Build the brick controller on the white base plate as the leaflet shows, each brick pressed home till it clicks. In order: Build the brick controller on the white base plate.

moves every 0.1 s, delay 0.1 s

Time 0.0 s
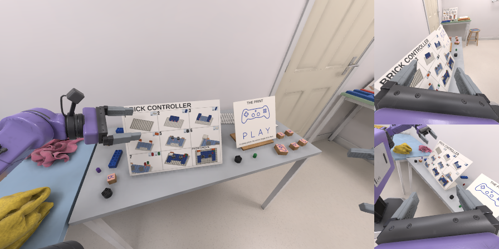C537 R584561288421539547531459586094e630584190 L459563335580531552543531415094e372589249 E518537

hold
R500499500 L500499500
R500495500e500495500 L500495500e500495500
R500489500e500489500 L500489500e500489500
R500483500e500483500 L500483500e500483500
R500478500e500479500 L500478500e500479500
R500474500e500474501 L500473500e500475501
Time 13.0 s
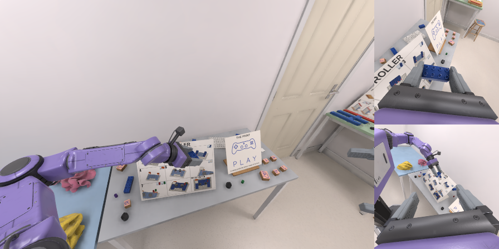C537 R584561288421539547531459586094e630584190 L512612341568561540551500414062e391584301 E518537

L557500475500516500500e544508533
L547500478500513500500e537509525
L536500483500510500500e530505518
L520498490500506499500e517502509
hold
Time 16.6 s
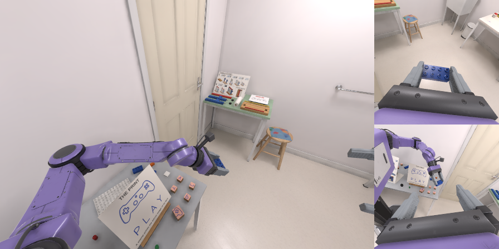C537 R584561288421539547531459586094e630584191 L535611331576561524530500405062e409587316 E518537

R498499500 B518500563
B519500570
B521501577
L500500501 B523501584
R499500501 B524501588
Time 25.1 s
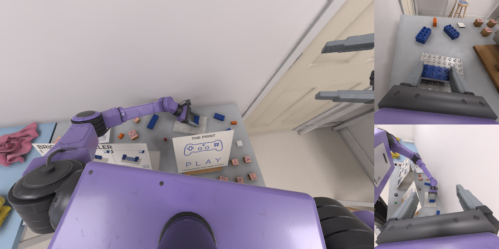C564 R572552307414539532515459590094e635575220 L516676341579561489486500401062e411610301 E508564

L499514497499500503500
L498516497
L498514497
L498513497
L499507498500500501500
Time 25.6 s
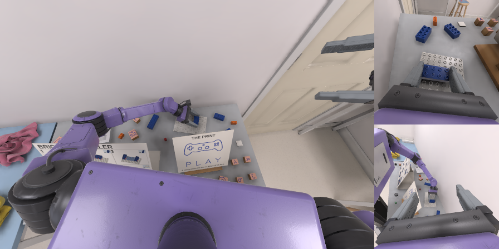C564 R572552307414539532515459590094e635575221 L516677342578561489486500401062e412610302 E508564

L500500499500500500500
L500499500
hold
hold
hold
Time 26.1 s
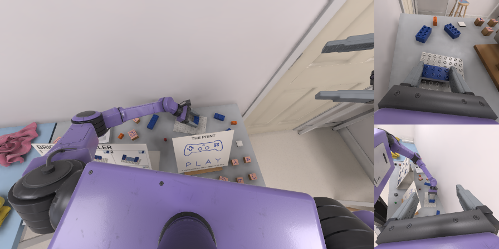C564 R572552307414539532515459590094e635574220 L516677341578561489486500401062e411610301 E508564

hold
R500500500500500500496 L500499500500500500510
hold
R500501500
R500509501499502499500
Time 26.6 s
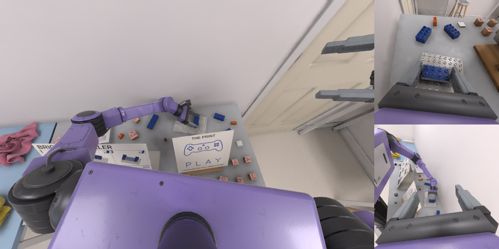C564 R572552307414539532515459590090e635575220 L516676341578561489486500401072e411609301 E508564

R499520503497504499500
R499536506494508498500 L500493500
R499548508492511497500 L500483500
R499559509490514496500 L499468500
R499564510490516495500 L497456499500499500500
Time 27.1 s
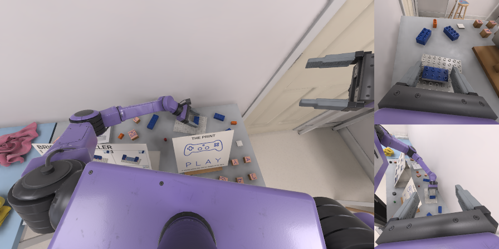C564 R572565310418544538523465591090e634578217 L516673341578561489486500401072e410608301 E508564

R499567510489516495500 L487450500500497500500
R499567510489517496500 L477449500500494500500
R499567510489517496500 L463455500500491500500
R499567510489517497500e498496490 L454462500500488499500
R499567510489517497500 L447468500499487499500
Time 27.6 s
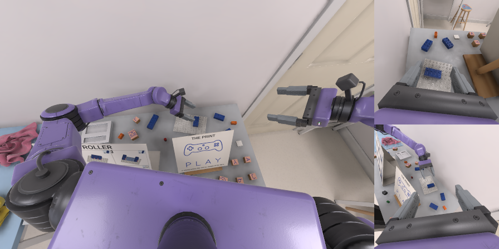C564 R571594314432555548544478587090e631582209 L507653341579562496494501400072e398597300 E508564

R499567509489517497500 L445471500499486499500
R496567509490516497500 L447472500499487500500
R494567508490516498500 L450474500500487500500
R491566507491516498500 L458479500500489500500
R488565506491516498500 L466484500500491500500
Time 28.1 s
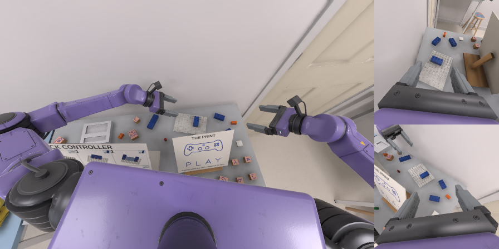C564 R569623318447565554563489577090e633578212 L484640340578561512514500401072e380586284 E508564

R486565506491515499500 L479490500
R485565505491514499500 L490495501
R486564505492514499500
R486560505492513499500
R487551504494512500500
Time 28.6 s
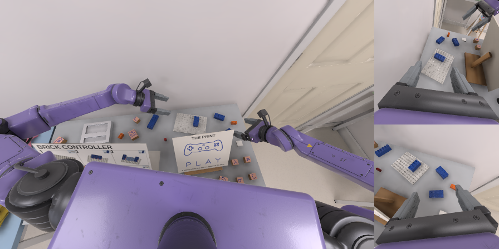C564 R563651320460573555579497562090e636574231 L477636340577561516520500402072e375581276 E508564

R489540503495509500500
R493524502497506500500
hold
hold
hold
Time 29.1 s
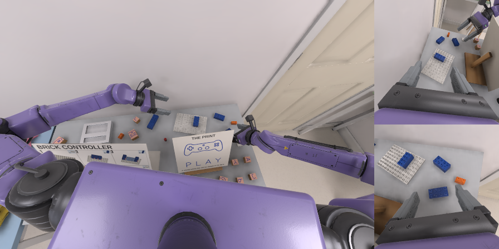C564 R560665321465577554584500554090e634576248 L477636340577561516520500402072e375581276 E508564

hold
R498505503499500499500
R496511506497501498500
R494519509496501497500
R493523510495500497500
R494525509496500497500 L500500500
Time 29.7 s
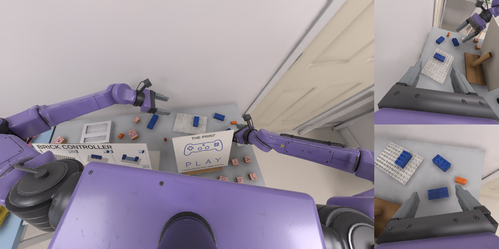C564 R559668323467579552585500553090e632577254 L477636340577561516520500402072e375581276 E508564

R496525506
R498521502
R500516500
R500508500500500500500
R500504500
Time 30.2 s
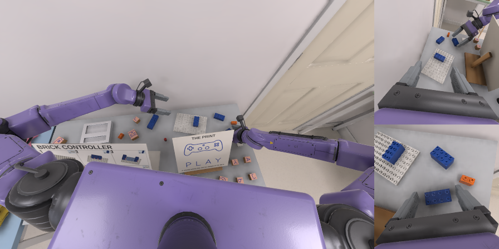C564 R557678325469581549585500553090e628581262 L477636340577561516520500402072e375581276 E508564

hold
hold
hold
R501500500500500500460
R501500500500500500460
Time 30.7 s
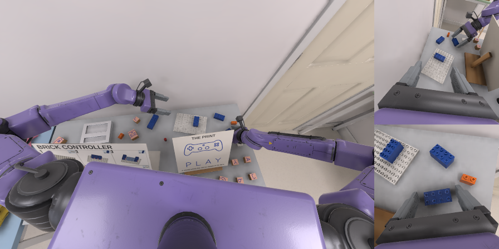C564 R557679325469581549585500553090e628581262 L477636340577561516520500402072e375581276 E508564

R500500500500500500460
R500500500500500500460
R500498500500500500490
R500489500500500500490
R499478501500499500490e505490492
R496464506499497500500e503480497
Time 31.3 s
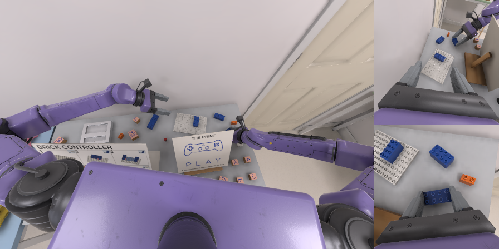C564 R557678325469581549585500553062e628581262 L477636340577561516520500402072e375581276 E508564

R491457514499493499500
R481463528499487499500
R472476539498482499500
R465488543498478499500
R460492539499477499500e455469557
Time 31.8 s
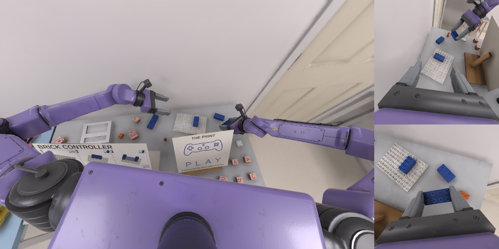C564 R551664333464582544577500564062e626570269 L477637341577561516520500402072e375581277 E508564

R454494527500477500500e456478547
R448494515501478501500
R444494505501477501500
R442495500500477501500
R441496498500477501500
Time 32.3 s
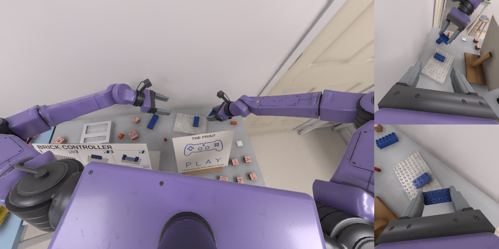C564 R531661344452583529551500586062e608562288 L477637340577561516520500402072e375581276 E508564

R441498497500477502500
R445507497501479502500
R453517497501482501500
R470525498501488501500
R487526499
